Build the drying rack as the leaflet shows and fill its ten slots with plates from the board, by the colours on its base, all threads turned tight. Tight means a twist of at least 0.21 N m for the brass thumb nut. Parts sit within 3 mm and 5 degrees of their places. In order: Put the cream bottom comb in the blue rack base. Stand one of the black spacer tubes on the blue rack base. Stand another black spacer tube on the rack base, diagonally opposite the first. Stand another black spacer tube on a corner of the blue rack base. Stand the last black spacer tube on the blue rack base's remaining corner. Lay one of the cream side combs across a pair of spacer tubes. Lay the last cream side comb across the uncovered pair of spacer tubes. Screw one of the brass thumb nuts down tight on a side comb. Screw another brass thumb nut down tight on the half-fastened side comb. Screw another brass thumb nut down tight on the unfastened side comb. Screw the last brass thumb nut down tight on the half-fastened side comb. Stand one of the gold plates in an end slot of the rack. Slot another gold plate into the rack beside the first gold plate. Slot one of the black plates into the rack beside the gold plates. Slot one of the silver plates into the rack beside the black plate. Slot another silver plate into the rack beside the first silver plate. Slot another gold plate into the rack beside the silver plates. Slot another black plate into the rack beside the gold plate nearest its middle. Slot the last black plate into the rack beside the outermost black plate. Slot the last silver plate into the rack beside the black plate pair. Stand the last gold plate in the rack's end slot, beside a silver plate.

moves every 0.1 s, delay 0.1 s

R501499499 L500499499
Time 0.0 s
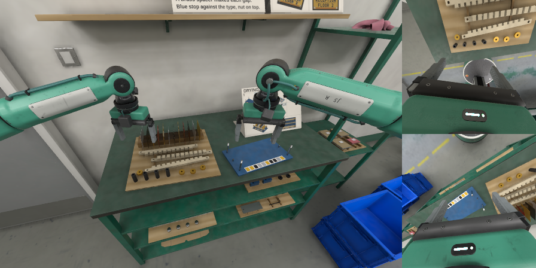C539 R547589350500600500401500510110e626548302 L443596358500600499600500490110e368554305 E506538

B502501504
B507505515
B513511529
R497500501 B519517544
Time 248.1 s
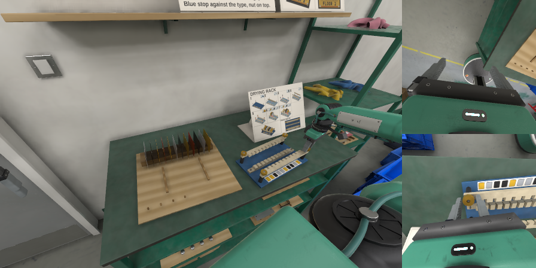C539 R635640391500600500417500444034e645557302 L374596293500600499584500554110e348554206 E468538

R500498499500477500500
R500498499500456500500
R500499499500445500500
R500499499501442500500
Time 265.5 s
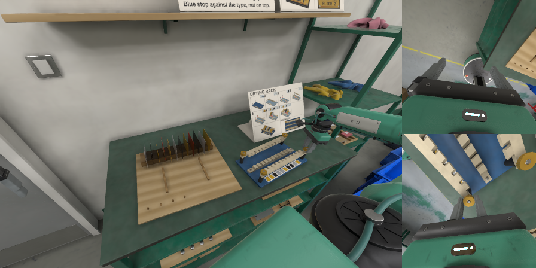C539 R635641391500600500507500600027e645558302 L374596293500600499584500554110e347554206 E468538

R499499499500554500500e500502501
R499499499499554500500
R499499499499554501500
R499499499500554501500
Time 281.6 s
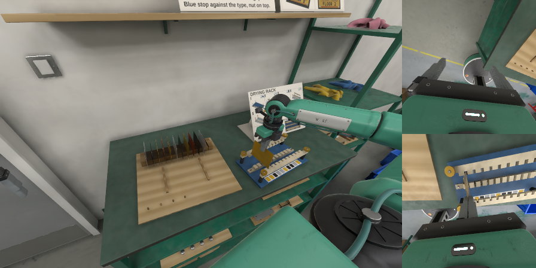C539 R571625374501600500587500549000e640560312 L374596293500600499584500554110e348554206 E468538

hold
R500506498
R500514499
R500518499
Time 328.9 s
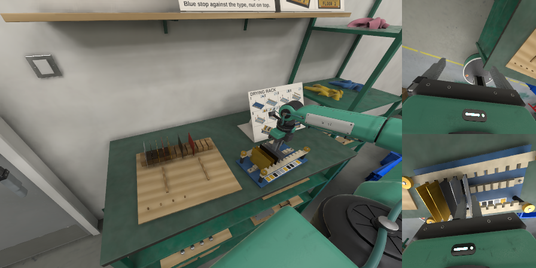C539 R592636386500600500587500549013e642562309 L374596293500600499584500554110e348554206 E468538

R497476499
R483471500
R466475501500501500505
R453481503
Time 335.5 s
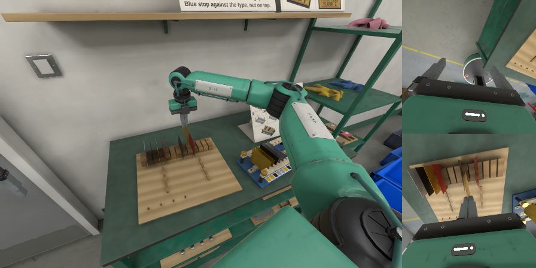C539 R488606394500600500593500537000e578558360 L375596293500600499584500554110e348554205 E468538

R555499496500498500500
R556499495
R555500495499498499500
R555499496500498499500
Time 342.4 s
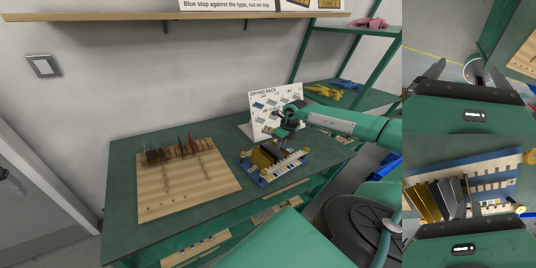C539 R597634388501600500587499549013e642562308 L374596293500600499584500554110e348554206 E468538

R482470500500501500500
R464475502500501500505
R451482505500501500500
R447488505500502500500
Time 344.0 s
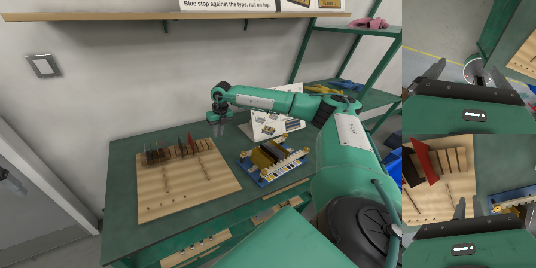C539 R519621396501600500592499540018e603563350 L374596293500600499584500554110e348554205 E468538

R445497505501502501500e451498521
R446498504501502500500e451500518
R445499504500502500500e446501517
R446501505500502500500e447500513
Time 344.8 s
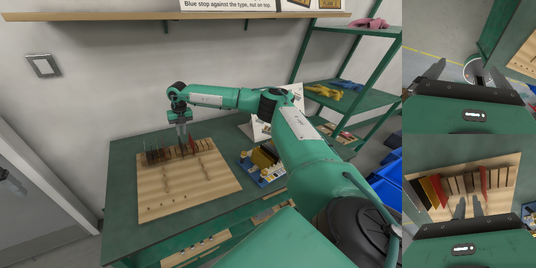C539 R474625401501600500594499534018e560564363 L375596293500600499584500554110e349554205 E468538

R499513500
hold
R501500499
hold
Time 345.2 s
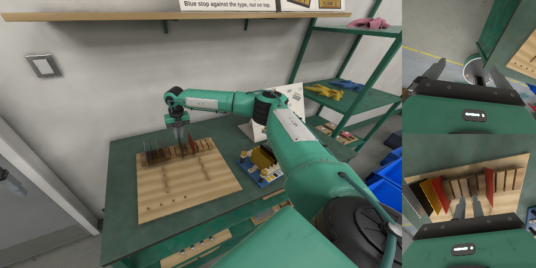C539 R473629401500600500594500534018e559565363 L375596293500600499584500554110e348554205 E468538

hold
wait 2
R502499499
hold
hold
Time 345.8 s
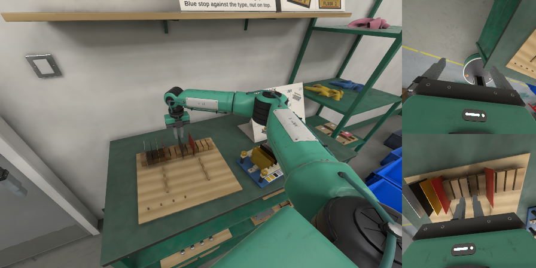C539 R474629401500600500594500534018e559565363 L375596293500600499584500554110e348554205 E468538

hold
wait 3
R501510500
R501521500
R501525500
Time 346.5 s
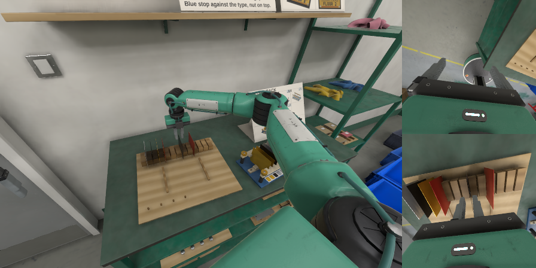C539 R474633401500600500594500534018e559568363 L375596293500600499584500554110e348554205 E468538

R501518500
R501510499
hold
hold
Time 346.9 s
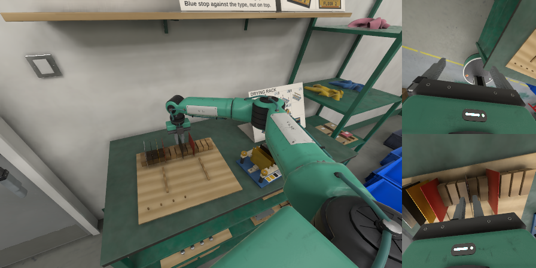C539 R474639401500600500594500534018e559570363 L375596293500600499584500554110e348554205 E468538

R501499499500500500482
hold
hold
hold
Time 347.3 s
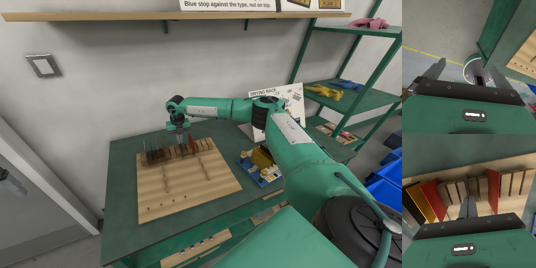C539 R474639401500600500594500534000e559570363 L375596293500600499584500554110e348554205 E468538

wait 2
R501487499
R501473499
R502460499
R505455499
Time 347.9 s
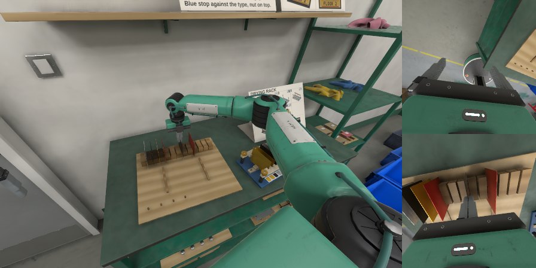C539 R474632401500600500594500534000e560566363 L375596293500600499584500554110e348554205 E468538

R515452498
R526454497
R538461496500499500500
R547471495500498500500
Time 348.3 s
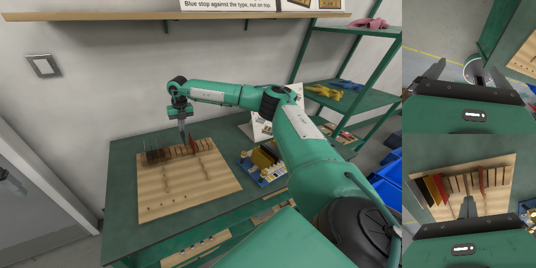C539 R479615401500600501594500534000e566560362 L375596293500600499584500554110e349554205 E468538

R553482495500498499500e543493490
R555489495500498499500e545496487
R556495495499498500500e544498485
R557498494499498500500
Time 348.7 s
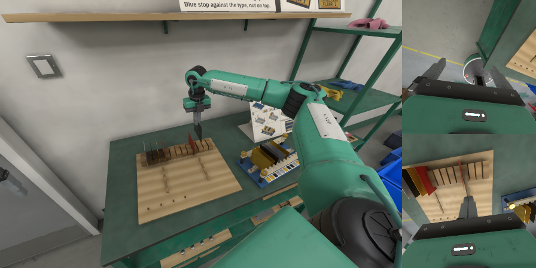C539 R502606399500600501593499537000e589557356 L375596293500600499584500554110e348554205 E468538

R556499494500498500500
R555499494500498500500
R556499495500498499500
R556499495500498499500
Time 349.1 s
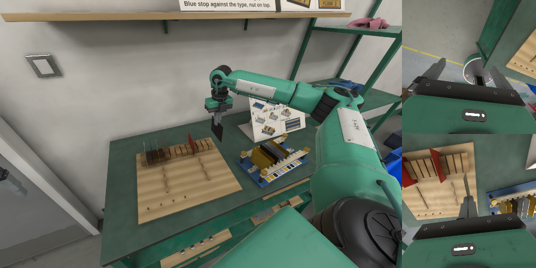C539 R526606397500600501592500540000e608558347 L375596293500600499584500554110e348554205 E468538

R556499494499498500500
R556499494499498500500
R555499494500498500500
R555499494500498500500
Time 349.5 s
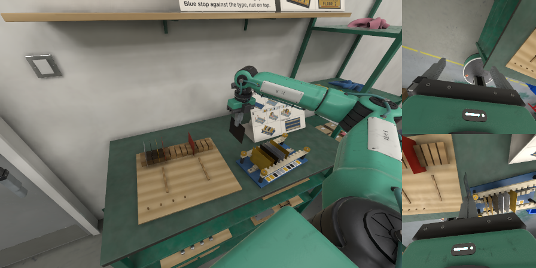C539 R549606396500600500591500543000e623560335 L374596293500600499584500554110e348554205 E468538

R555499494500498499500
R556499495500498499500
R555499495500498500500
R555499494500498500500
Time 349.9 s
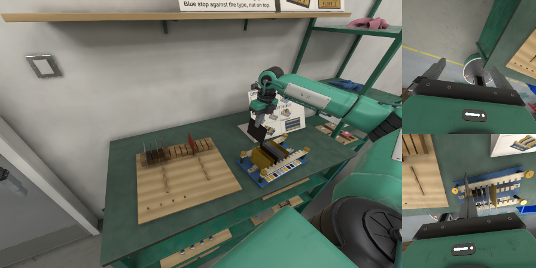C539 R572606394500600500589500545000e634562322 L374596293500600499584500554110e348554205 E468538

R555500494500498500500
R553503494500498499500
R547515495e512505478
R537527496500499500500e509505482 Le500498501
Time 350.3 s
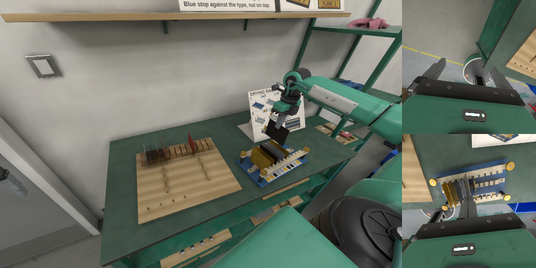C539 R592607393500600500588500548000e640563313 L374596293500600499584500554110e348554206 E468538

R522531497500499500500e505504490
R508525499
R501518498
R499508499
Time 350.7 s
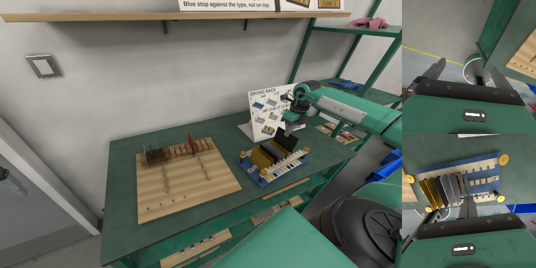C539 R603619392500600500587500549000e643564307 L374596293500600499584500554110e348554206 E468538

hold
R500500498
hold
hold
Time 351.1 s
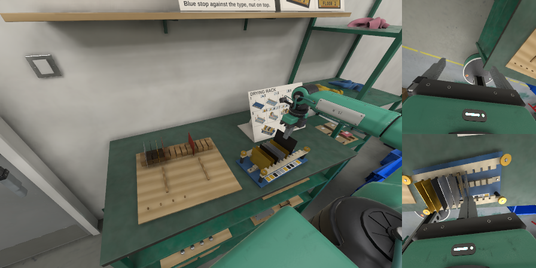C539 R603621392501600500587500549000e643564307 L374596293500600499584500554110e348554206 E468538

hold
hold
R499498499
R498498499
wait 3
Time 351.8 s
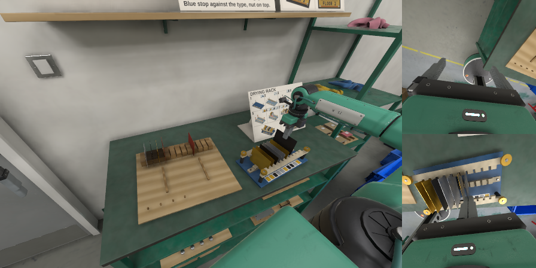C539 R602621392501600500587500549000e643564307 L374596293500600499584500554110e348553206 E468538

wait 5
R500501498
R500503499
R500503499
R499502499
R499502499
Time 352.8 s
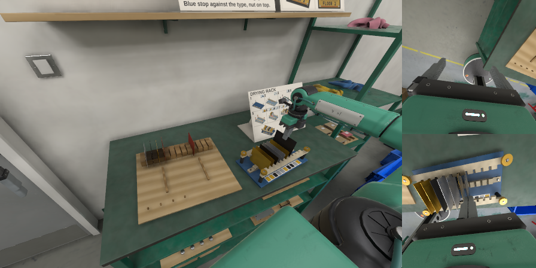C539 R602622392501600500587500549000e643564307 L374596293500600499584500554110e348553206 E468538

R500502499
R500502498
R500501498
hold
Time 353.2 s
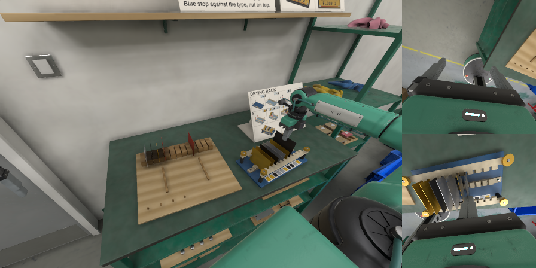C539 R602624392501600500587500549000e643564307 L374596293500600499584500554110e348553205 E468538

R500499499
hold
hold
R499506499
R499514499
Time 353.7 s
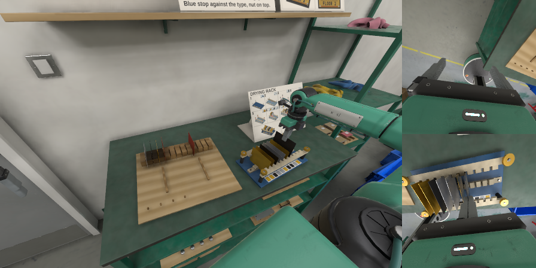C539 R602624392501600500587500549000e643564307 L374596293500600499584500554110e348553206 E468538

R500518499
R500517499
R500514498
R500511498
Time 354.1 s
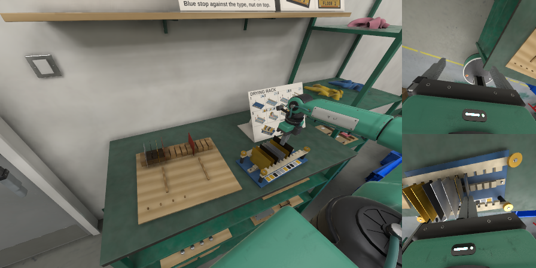C539 R602633392501600500587500549000e642563308 L374596293500600499584500554110e348553205 E468538

R500507499
R500505499
hold
R500500499
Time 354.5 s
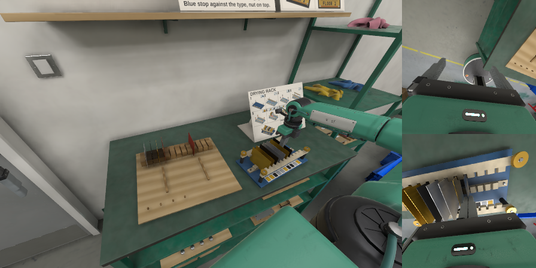C539 R603635392501600500587499549000e642563309 L374596293500600499584500554110e348554206 E468538

hold
hold
R500500499500500500513
hold
hold
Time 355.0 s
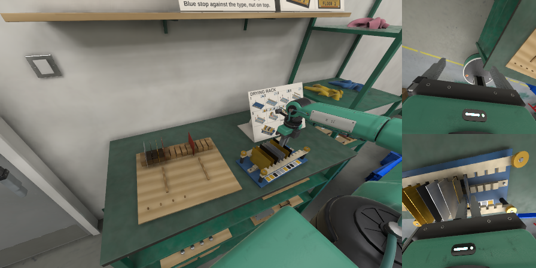C539 R603636392501600500587500549013e642563309 L374596293500600499584500554110e348553206 E468538

hold
hold
hold
hold
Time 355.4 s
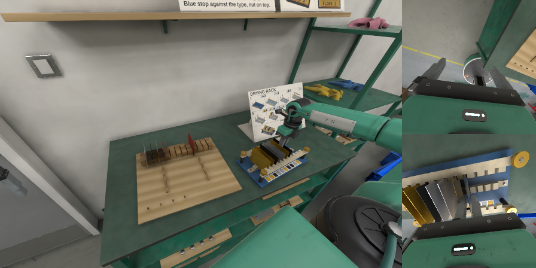C539 R603636392501600500587500549013e642563309 L374596293500600499584500554110e348553206 E468538

R499486499
R496474498
R480470498
R462475498500501500505
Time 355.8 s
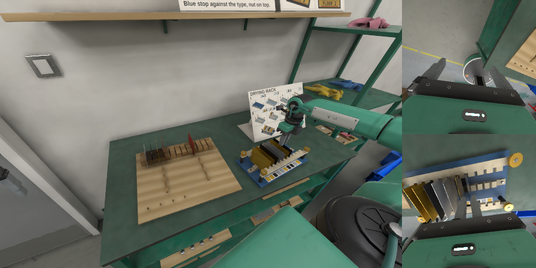C539 R599628392500600500587500549013e642563309 L374595293500600499584500554110e348554206 E468538

R449482498500502500500
R445489498
R443494498500501500500
R443496498500502500500
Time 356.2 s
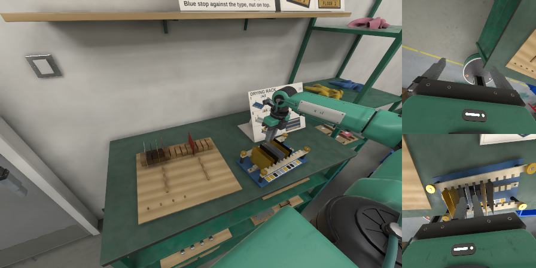C539 R578623391501600500588499547018e636563318 L374596293500600499584500554110e348553206 E468538

R443497498
R442497498500501500500e473496534 Le500500500
R443498498500502500500e471496533
R443497498e467496533
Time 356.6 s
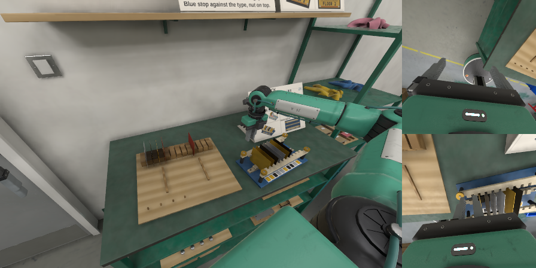C539 R557623391501600500589499545018e629563328 L374596293500600499584500554110e348554205 E468538

R444498497e465497533
R443496498500501501500
R443497498500502501500
R443498498500502500500
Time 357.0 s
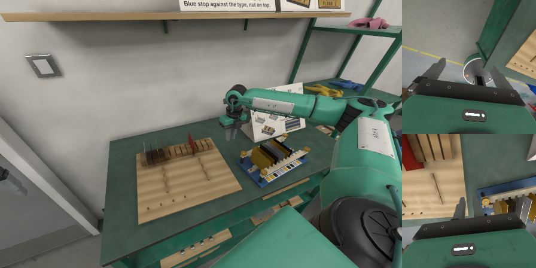C539 R530622390501600500591500542018e611561344 L374596293500600499584500554110e348554205 E468538

R443498498500502500500
R443498498
R444497498501501501500e453497523
R444497499501502500500e450494521
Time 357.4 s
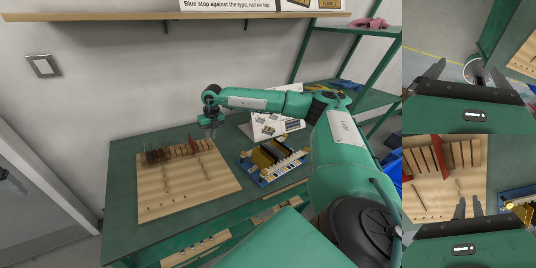C539 R506622390501600500591499541018e593561355 L375596293500600499584500554110e348554205 E468538

R444497499
R443498498500502500500
R443498498
R444498498500502501500
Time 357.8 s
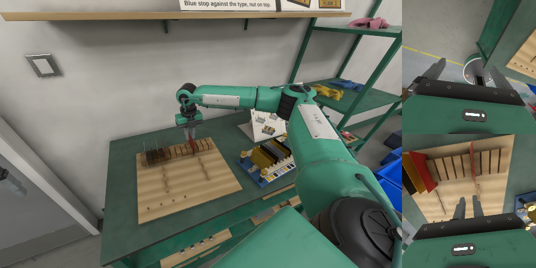C539 R483621389501600500593499538018e571559362 L375595293500600499584500554110e348554205 E468538

R444498498
R443498499501501501500
R443499499501501500500
R444501499501502500500
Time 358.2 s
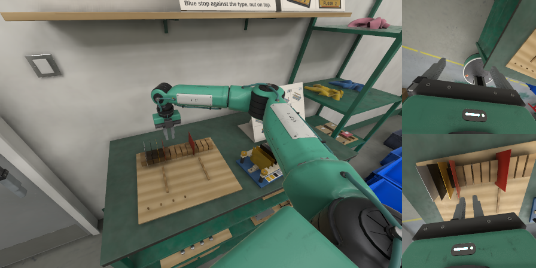C539 R459620389501600500593499536018e548560363 L375595293500600499584500554110e348554205 E468538

R446506498
R452512499500502501500
R468518499
R486520500
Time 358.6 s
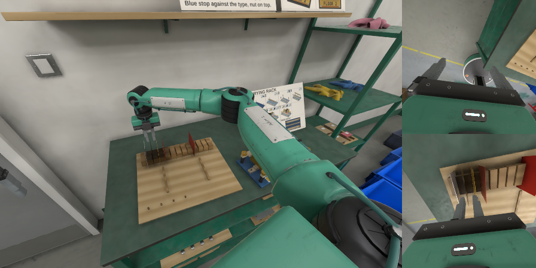C539 R440624388501600499594499534018e531562361 L375596293500600499584500554110e349554205 E468538

R499514501
hold
hold
R501499499
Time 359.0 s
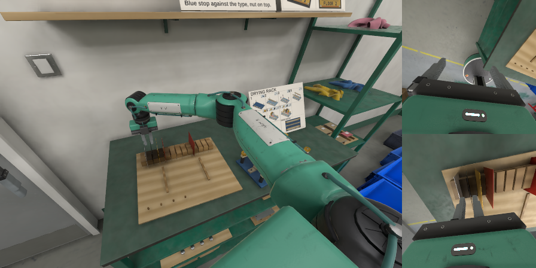C539 R438629388501600500594499534018e527565360 L375595293500600499584500554110e348554205 E468538

hold
hold
hold
R503500499
hold
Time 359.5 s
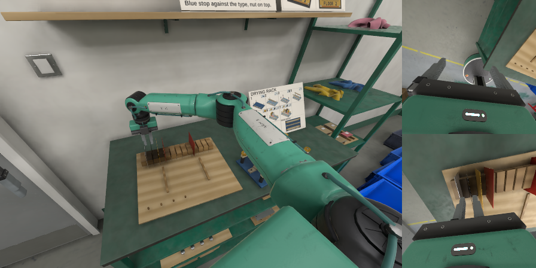C539 R438629388501600500594500534018e527565360 L375595293500600499584500554110e349554205 E468538

R502499500
hold
hold
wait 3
R501510499
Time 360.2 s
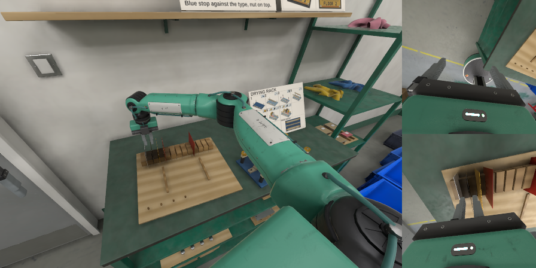C539 R439629388501600500594500534018e528565360 L375595293500600499584500554110e349554205 E468538

R501520499
R502523499
R502518500
R501509500
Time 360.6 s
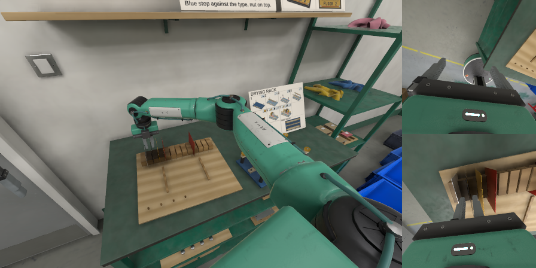C539 R439636388501600500594499534018e527569359 L375596293500600499584500554110e349554205 E468538

R501503499
hold
R502499499500500500482
hold
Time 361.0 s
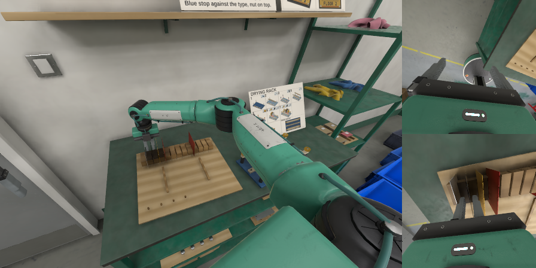C539 R439638388501600500594500534018e527570359 L375595293500600499584500554110e349554205 E468538

hold
hold
hold
hold
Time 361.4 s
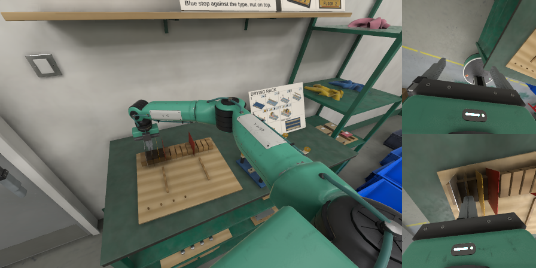C539 R439638388501600500594499534000e527570359 L375595293500600499584500554110e349554205 E468538

R501486499
R501473499
R503459500
R507453500e504475501 Le500501503
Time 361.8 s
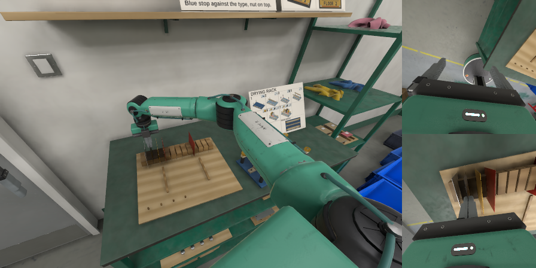C539 R439629388501600500594499534000e528565360 L375596293500600499584500554110e349554205 E468538

R517450500
R529454500500499500500
R541463500
R550472501500498500500
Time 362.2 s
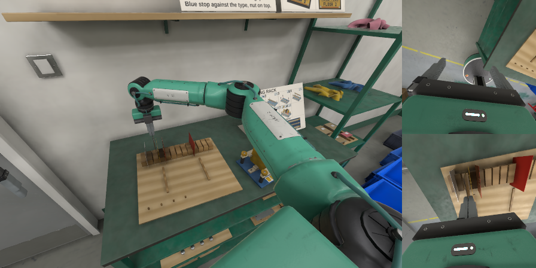C539 R449611389500600500594500535000e539555362 L375596293500600499584500554110e349554205 E468538

R556483501
R558491501
R559496501500498499500
R559498501
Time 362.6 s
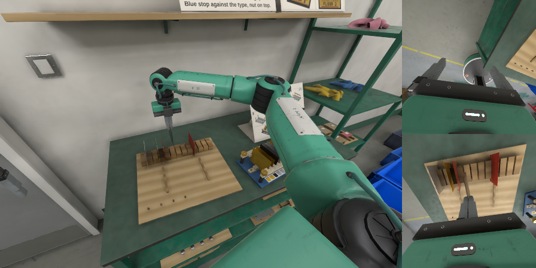C539 R472606389500600501593499537000e562554362 L375596293500600499584500554110e348554205 E468538

R558499501499498500500
R558499501
R559500501500499500500
R558500501500498499500e547500484
